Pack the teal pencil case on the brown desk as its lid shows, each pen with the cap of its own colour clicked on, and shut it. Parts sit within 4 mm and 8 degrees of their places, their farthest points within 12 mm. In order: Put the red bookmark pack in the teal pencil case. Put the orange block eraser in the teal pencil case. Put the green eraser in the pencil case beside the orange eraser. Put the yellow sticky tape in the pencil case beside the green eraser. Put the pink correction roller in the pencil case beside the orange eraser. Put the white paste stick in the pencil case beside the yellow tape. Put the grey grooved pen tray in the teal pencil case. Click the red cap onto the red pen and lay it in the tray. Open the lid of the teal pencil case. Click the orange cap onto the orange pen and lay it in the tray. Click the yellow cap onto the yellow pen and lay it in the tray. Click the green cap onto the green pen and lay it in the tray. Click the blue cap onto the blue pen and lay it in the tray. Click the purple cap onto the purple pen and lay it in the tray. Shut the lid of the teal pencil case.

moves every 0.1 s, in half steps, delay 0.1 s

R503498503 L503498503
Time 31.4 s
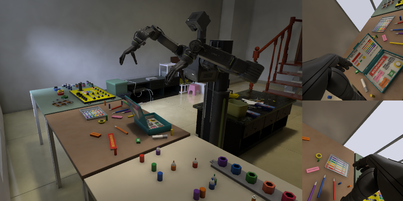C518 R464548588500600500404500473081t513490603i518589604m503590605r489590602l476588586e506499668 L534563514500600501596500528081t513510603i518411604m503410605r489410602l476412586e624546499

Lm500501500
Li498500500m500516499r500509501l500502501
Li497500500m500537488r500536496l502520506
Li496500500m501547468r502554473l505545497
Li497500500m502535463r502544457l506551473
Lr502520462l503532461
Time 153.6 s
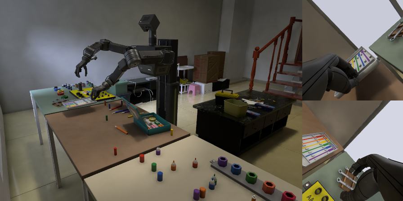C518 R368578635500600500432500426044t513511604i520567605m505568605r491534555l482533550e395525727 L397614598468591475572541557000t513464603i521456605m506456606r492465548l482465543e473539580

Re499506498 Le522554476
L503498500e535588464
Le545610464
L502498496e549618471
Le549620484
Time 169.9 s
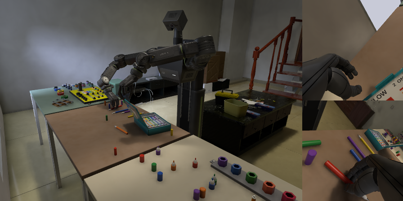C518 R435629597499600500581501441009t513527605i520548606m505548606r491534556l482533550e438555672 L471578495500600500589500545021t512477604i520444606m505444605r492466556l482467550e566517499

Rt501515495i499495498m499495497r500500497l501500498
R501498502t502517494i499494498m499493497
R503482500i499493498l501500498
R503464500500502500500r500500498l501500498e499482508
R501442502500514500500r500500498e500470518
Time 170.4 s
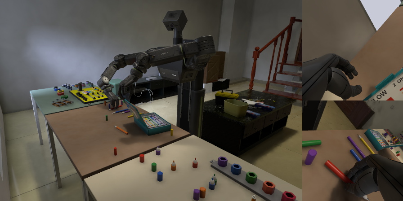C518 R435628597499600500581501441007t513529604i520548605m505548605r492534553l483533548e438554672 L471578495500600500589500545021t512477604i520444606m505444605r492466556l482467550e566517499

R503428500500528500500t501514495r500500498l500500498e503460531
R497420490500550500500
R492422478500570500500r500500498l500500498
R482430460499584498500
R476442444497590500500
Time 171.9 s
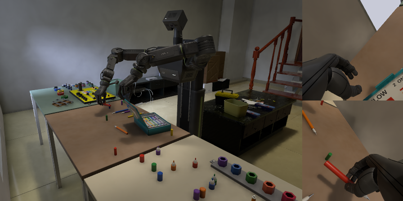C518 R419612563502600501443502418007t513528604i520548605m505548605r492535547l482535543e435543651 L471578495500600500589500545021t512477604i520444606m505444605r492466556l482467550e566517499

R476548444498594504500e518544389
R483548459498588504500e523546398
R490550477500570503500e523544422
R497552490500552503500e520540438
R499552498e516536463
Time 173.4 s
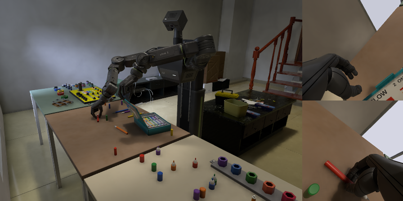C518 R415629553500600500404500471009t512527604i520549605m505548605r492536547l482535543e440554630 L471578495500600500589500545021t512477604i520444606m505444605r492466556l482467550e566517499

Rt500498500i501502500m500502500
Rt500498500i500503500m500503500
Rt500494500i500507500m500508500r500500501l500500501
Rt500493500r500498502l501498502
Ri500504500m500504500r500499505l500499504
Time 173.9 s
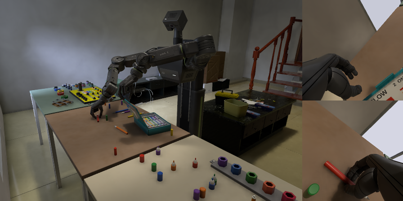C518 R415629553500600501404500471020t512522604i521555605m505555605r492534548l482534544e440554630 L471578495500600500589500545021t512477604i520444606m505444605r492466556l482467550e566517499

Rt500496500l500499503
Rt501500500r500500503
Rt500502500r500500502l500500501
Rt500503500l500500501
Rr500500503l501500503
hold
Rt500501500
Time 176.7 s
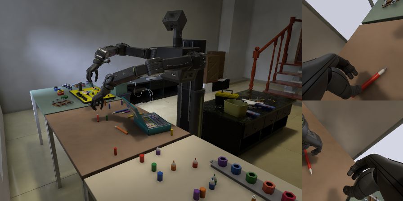C518 R402578591500600499432499427021t513522604i520556605m505556605r492534556l483533550e440531681 L416615553501600500596499530021t512477604i520444606m505444605r492466556l482467550e507549536

hold
hold
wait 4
R504498499
R506498498 L503496497
hold
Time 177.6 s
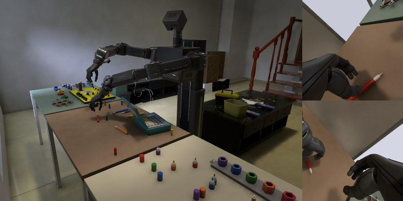C518 R402578591500600499432499427021t513522604i520556605m505556605r492534556l483533550e440531680 L414617555500600500596500530021t512477604i520444606m505444605r492466556l482467550e506552539

hold
L504498499
hold
hold
L504512499500502500500
L506528500e501536507
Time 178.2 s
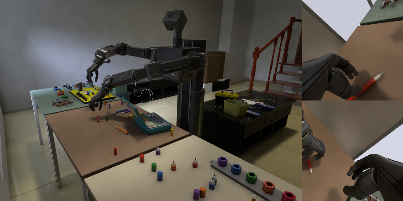C518 R402578590500600499432499427021t513522604i520556605m505556605r492534556l483533550e440531680 L414617555500600500596500529021t512477604i520444606m505444605r492466556l482467550e506552538

L506548500e503556513
L506560500e506566519
L503558500501500502500e504558523
L503548500e503546521
L504530499e500532516
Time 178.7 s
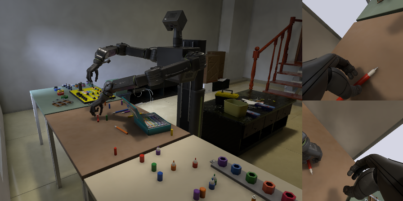C518 R402578590500600499432499427021t513522604i520556605m505556605r492534556l483533550e440532680 L414627555501600500596499529021t512477604i520444606m505444605r492466556l482467550e507562541

hold
hold
hold
hold
Lt500498500i500504500m500502500
Lt500495500i500506500m500504500
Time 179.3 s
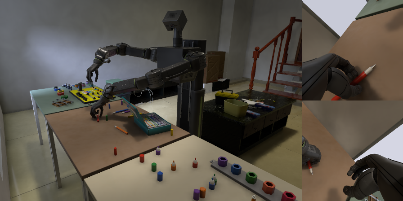C518 R402578590500600499432499427021t513522604i520556605m505556605r492534556l483533550e440532680 L415629555500600500596500529020t512477604i520444606m505444605r492466556l482467550e507564541

hold
Lt500496500i500507499m500504500
Lt500496500i500507499m500504500
Lt500496500i500507499m500504500
Lt500501500i500501500m500504500
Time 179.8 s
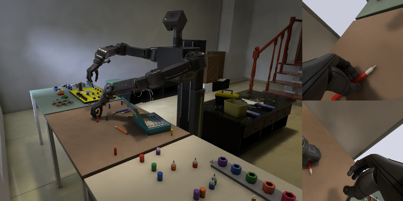C518 R402578590500600499432499427021t513522604i520556605m505556605r492534556l483533550e440532680 L415629555500600500596500529009t512472605i520451606m505450605r492466556l482467550e507564541

Lt500496499i499502499m500501499
Lt501490497i499505498m500503498r500500498l501500498
Lt502484494i498507497m499505497
R500500500 L503498500r500500497
R490510498500506500500 L501482502i498508498m500506498l501500498
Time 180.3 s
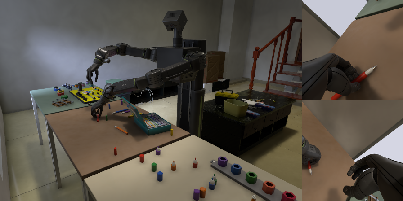C518 R402578590500600499432499427021t513522604i520556605m505556605r492534556l483533550e440532680 L415629555500600500596500529007t512470604i520451605m505450605r492466553l482467548e507564541

R478522495500514500500 L503462500t502486495i499508497r500500498e498494491
R459542493500528500500 L506436492500498500500i499509497r500500498l500500498
R440560488500542500500 L513418475500496500500m499507497r500500498l500500498
R420580487500554500500 L530410443500494500500
R405596484501564502500 L546410410500494500500r500500498l500500498
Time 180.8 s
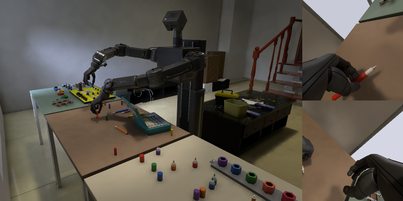C518 R393586589501600499419500441021t513522604i520556605m505556605r492534556l483533550e438534674 L416618552500600500595500530007t512470604i520451605m505450605r492466551l482467545e509560535

R395606482501568502500e478536392 L565412383500494500500
R394608481501570502500e483546380 L579416371500494500500
R401600483500566503500 L589418368500494500500r500499498l500499499
R413588488500560503500 L596422370500494500500e600454398
R434568491501546504500 L603426372502494499500
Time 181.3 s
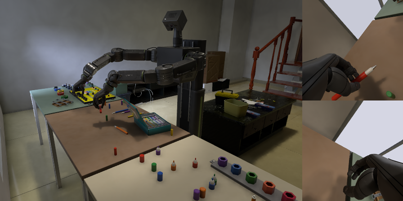C518 R372608585501600500401501485021t513522604i520556605m505556605r492534556l483533550e435542653 L432601526499600500594501535007t512470604i520451605m505450605r492465548l482466543e525552513

R452548494500534503500 L607428373
R473528497500520503500 L613430377500496497500
L617434378500496497500
L622436381499494498500e623472447
L626438386e625472455
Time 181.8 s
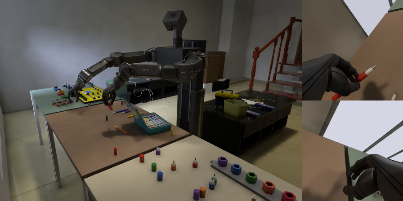C518 R367613584501600500400501496021t513522604i520556605m505556605r492534556l483533550e436548644 L451589504500600500593500537007t512470604i520451605m505450605r492465548l482466543e548545499

L632442389500494500500e627476464
L636444394502494499500e629480476
L641448400502494499500e632484484
L643454406500494497500e629486494
L638464415499494498500e623488502
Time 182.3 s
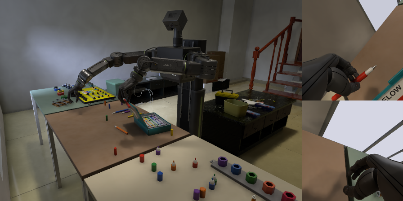C518 R367613584500600500400500496021t513522604i520556605m505556605r492534556l483533550e436547643 L477578484499600500591501541007t512470604i520451605m505450605r492465548l482466543e574541494

L629476429500492497500e609498507
L603494448e586500511
L573510466502494499500e560506509
L542516482500496500500
hold
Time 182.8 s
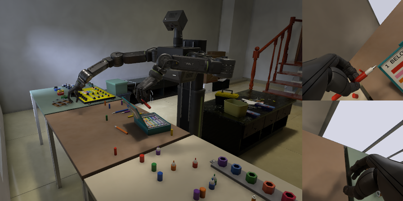C518 R367613584500600500400500496021t513522604i520556605m505556605r492534556l483533550e436548643 L496578473500600500589500545007t512470604i520451605m505450605r492465548l482466543e591541495

hold
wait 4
R500498503 L500498503
L500498506
hold
Lt502487496m500508496r500499499l500499499
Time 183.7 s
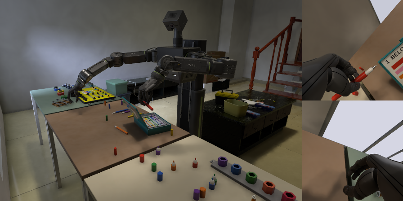C518 R366613584500600500400500496021t513522604i520556605m505556605r492534556l483533550e436548643 L496578473500600500589500545007t512470604i520451605m505450605r492465548l482466543e592541496

L500498503
hold
hold
B500503502
B498514509
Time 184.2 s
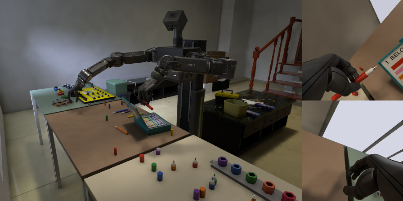C518 R366613584500600500400500496021t513522604i520556605m505556605r492534556l483533550e436548643 L496578473500600500589500545007t512471604i520452605m506451605r492465547l482465542e592541495

B496528519
B494542528
B493553535
B491559539
B491559540
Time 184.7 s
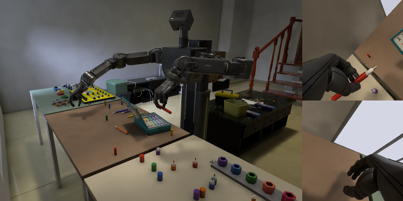C518 R384613554500600500401500487021t513522604i520556605m505556605r492534556l483533550e451548615 L524578455500600500585500553007t512471604i520452605m506451604r492465547l482465542e621541484

R500500506500502500500 B491555537
R498500507 B493548532
B495536524
B497522515
B499510507
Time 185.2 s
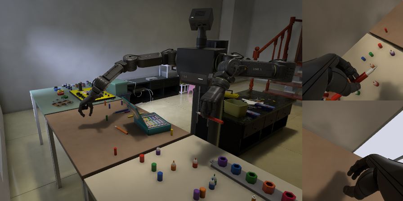C518 R413612518500600500403500477021t513522604i520556605m505556605r492534556l483533550e468548589 L562578435499600500578500562007t512471604i520452605m506451604r492465547l482465542e651541476

B502512509
Lt502485495m499506497r499499500 B506524517
R507496496 B508540527
B509551535
B510558540
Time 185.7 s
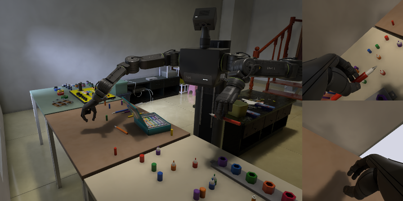C518 R424614498501600500404501471021t513522604i520556605m505556605r492534556l483533550e479548568 L578578425501600500574500567007t512471604i520452605m505451604r491464547l482465542e669541469

B511560541
B510556539
B509548533
B507536526
B504522516
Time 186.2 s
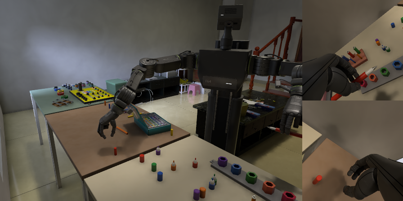C518 R459613454500600500409500458021t513522604i520556605m505556605r492534556l483533550e501548533 L622578402500600500565500576007t512471604i520452605m505451604r491464547l482465542e702541460

hold
hold
hold
hold
hold
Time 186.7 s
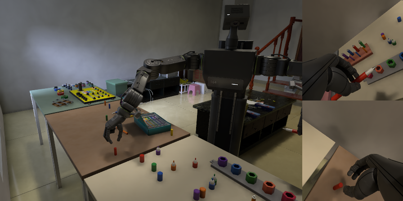C518 R462613450500600500410500457021t513522604i520556605m505556605r492534556l483533550e502548531 L626577401500600500563500577007t512471604i520452605m505451604r491464547l482465542e705541459

hold
hold
hold
R500514506
R500530506
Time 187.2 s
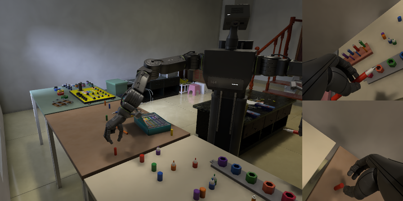C518 R463613449500600500410500457021t513522604i520556605m505556605r492534556l483533550e503548531 L627578400500600500563500578007t512471604i520452605m505451604r491464547l482465542e705541459

R500550506
R498560504
R500558503
R501548504
R501530504
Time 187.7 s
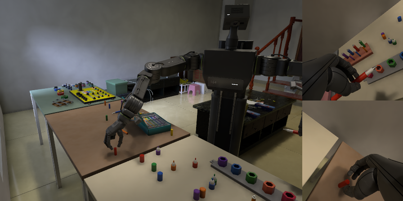C518 R463623449500600500410500457021t513522604i520556605m505556605r492534556l483533550e505554529 L627578400500600500563500578007t512471604i520452605m505451604r491464547l482465542e705541459

hold
hold
hold
hold
R501498502t500503500i499497500m500497500
Rt500505500i499495500m500495500
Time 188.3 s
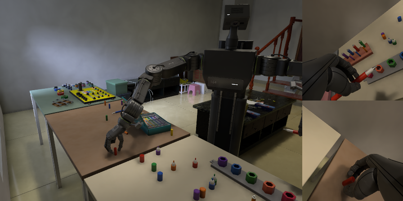C518 R463626449500600500410500457020t513523604i520556605m505556605r492534556l483533550e505555528 L627578400500600500563500578007t512471604i520452605m505451604r491464547l482465542e705541459

Ri500495500m500495500
Rt500504500i500495500m500495500
Rt500504500i500495500m500495500
Rt500504500i500495500m500495500
Rt500505500i500495500m500495500 Lm500505498
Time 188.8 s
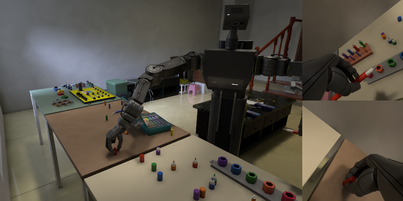C518 R463626449500600500410500457007t513529605i520548606m505548606r492534556l483533550e505555528 L627578400500600500563500578007t512471604i520452605m505451604r491464547l482465542e705541459

Rt500500499i500500499
Rt501506498i499497498m500498498r500500499
Rt501509497i499496498m500497498r500500497l500500498
R501496504i499497499m500499498 L498498504501500502500
R501482504t501506498l500500498 L490500506505494506500
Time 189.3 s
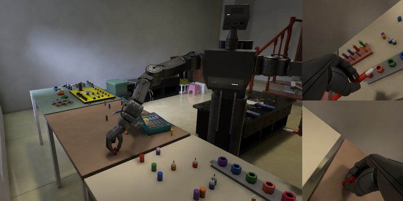C518 R463626449500600500410500457005t513530604i520548605m506547605r492534553l482533548e505555528 L627578400500600500563500578007t512471604i520452605m506451605r491464547l482465542e705541459

R500464503r500500498l500500498 L478504511510488515500
R503438503500494500500i499496499m499497499 L460508518520478530500
R510418499500488500500r499500498l500500498e481452521 L444512527528470542500
R537402494500476500500r499501498e476438531 L429516534534462555500
R572394486500468500500l500501499 L419518541535458565500
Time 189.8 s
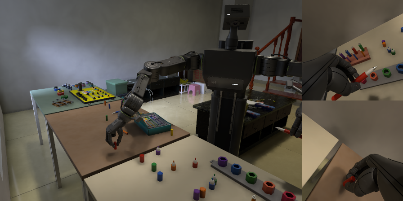C518 R464614449500600500412500452005t513530604i520548605m505546605r492534551l482533546e502548532 L618580404480597512551500586007t512471604i520452605m506451605r491464547l482465542e704543459

R606396480500464500500t501506498l500501499 L414520545534454573500
R627400475500464500500t501507498i499495498r500501499 L411522547530452577500
R637406472500464500500l500500499 L410524549525452581500
R643410470499466498500r500501499e508452491 L408524550520454581500
R644414468500468497500r500501499e516452481 L412524552515458579500
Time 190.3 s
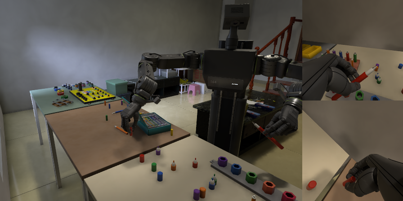C518 R487595444499600500426499433005t512530604i520547605m505546605r491535549l482534545e500538535 L599584412432572513520502598007t512471604i520452605m506451605r491464547l482465542e704550459

R643416470500468497500e520454475 L418520549512462572500
R632420473502470499500e523458472 L436514542507468560500
R617426476500472500500e525464468 L452508530502476546500
R591440483500478500500e522470473 L473502518501484528500
R566454488500484500500 L487500509500492516500
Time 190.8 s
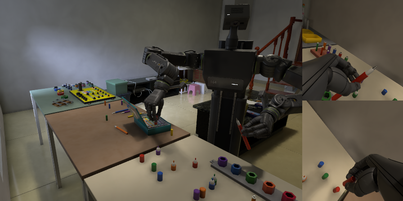C518 R512580438499600500441499420005t512530604i520547605m505546605r492536549l482534544e504529530 L586586418409541500500500600007t512471604i520452605m506451605r491464547l482465542e699566460

R540472494
hold
hold
hold
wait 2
B499496497
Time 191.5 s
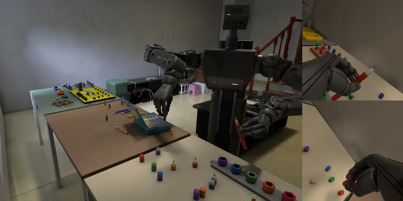C518 R517577437500600500444500417005t512530604i520547605m505546605r492536549l482534544e505527529 L586586419408538499499500600007t512471604i520452605m506451605r491464547l482465542e699568460

B496489492
B493480486
B490472479
B487465473
B484458468
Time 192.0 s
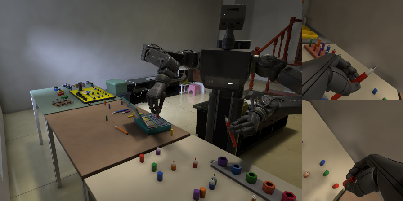C518 R505577449500600500440500420005t512530604i520547605m505546605r492536549l482534544e495527545 L573586428408538503503500600007t512471604i520452605m506451605r491464547l482465542e685568465

B481452464
B479447459
B477442455
Rt500507498 B475438452
B473434450
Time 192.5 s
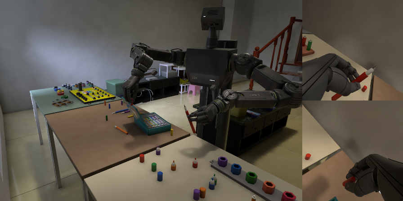C518 R472577490500600500429500430005t512530604i520547605m505546605r492536549l482534544e476527588 L536586459409538516518500598007t512471604i520452605m506451605r491464547l482465542e651567480

B473432449
B472431448
B472432447
R501498502 B472433448
B474434450
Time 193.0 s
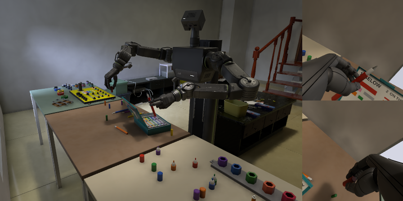C518 R438577550500600500417500444004t511530604i520547605m505546605r492536549l482534544e461527646 L496586508414539533536500593007t512471604i520452605m506451605r491464547l482465542e613567507

B475437452
B476440454
B478445457
B481450462
B483457467
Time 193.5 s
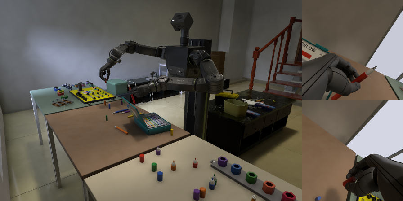C518 R418577608500600500409500459004t511530604i520547605m505546605r492536549l482534544e457527696 L468586557420539547551500586007t512471604i520452605m506451605r491464547l482465542e584568535

B486463472
B489470477
B492478483
B495487490
Rt502507498 B498494496
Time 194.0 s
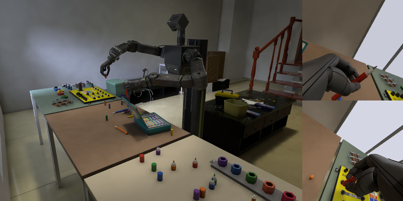C518 R412577639500600500406500467004t511530604i520547605m505546605r492536549l482534544e458528720 L457586583425539553558500582007t512471604i520452605m506451605r491464547l482465542e572568550

hold
hold
hold
hold
hold
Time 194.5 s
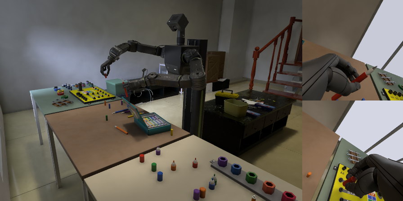C518 R412577640500600500406500467005t512530604i520547605m505546605r492536549l482534544e457527720 L457586584425538554558500581007t512471604i520452605m506451605r491464547l482465542e572567550

Lt503485495i499506498
hold
hold
R512500490500496500500 L496512511504496507500
R526502475500490500500 L491526526509490513500
